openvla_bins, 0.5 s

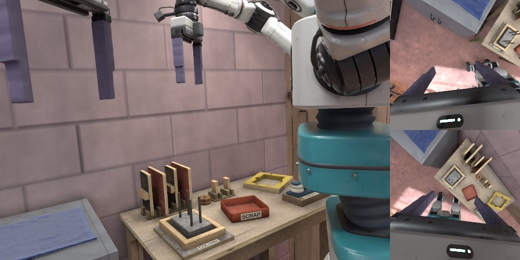R -14 -151 786, 6 99 12, 38 -14 92, 128. L -168 -51 355, 6 99 12, 37 -14 92, 128. Base. Camera 431, -6 -99 -12

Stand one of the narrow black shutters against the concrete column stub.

115 162 159 130 160 132 175 128 128 128 128 128 128 255 128 128 128
